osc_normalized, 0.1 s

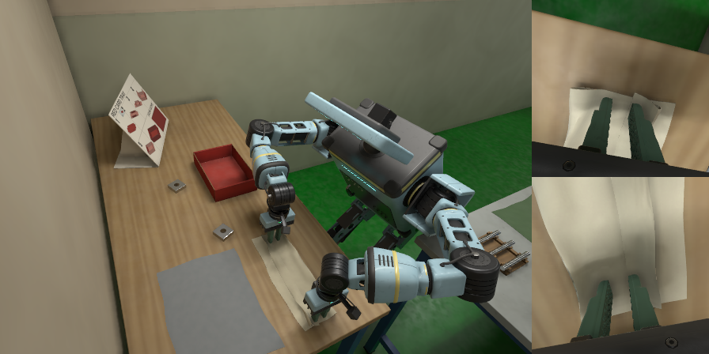R 520 -33 815, 4 -1 -100, 99 -11 4, 20. L 569 268 815, 3 0 -100, 99 -11 3, 20. Base. Camera 993 531 1688, -46 -62 -63, -83 55 6

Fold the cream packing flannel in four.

[0.006, 0.000, 0.007, 0.000, 0.000, 0.000, 0.55, 0.006, 0.000, 0.007, 0.001, -0.004, 0.014, 0.55, 0.000, 0.000, 0.000]
